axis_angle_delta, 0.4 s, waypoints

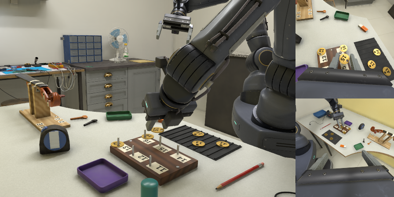R 438 -34 282, 4 77 -63, 99 5 13, 110. L 415 398 74, 36 -57 -74, -84 -54 0, 34. Camera 313 990 300, 21 -95 -25, -98 -22 2

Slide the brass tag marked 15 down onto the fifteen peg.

right position: 0.0 0.0 0.0; rotation: 0.62 -0.75 0.24 0.1
left position: 0.2 0.3 -0.6; rotation: 0.35 -0.34 0.88 0.6; gripper: 2.2
